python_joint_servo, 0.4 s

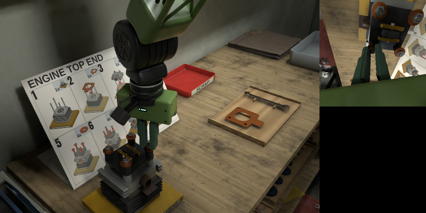R joints -9 11 131 0 38 -125, 551 76 172, 0 0 -100, 73 69 0, 12. Torso joints 559. Base. Camera 65 285 614, 76 -37 -54, -44 -90 -1
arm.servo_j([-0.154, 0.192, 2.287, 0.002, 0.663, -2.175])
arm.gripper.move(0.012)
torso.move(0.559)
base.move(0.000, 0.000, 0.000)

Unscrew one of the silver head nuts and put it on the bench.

arm.servo_j([-0.154, 0.192, 2.286, 0.001, 0.664, -2.798])
arm.gripper.move(0.000)
